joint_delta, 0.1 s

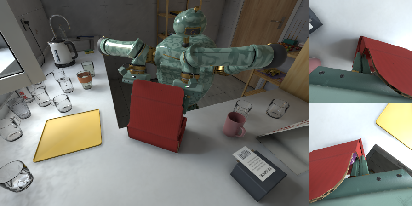R joints 134 31 -92 101 -120 109 34, 582 -116 979, 32 1 -95, 1 -100 0, 2. L joints 143 28 -103 101 -109 99 44, 576 102 978, 32 1 -95, 6 -100 1, 2. Torso joints 142. Base. Camera 1037 170 1369, -73 -31 -61, -38 92 -1

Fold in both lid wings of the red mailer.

R486540503624422462612498 L504527494620411462630498 B500500500
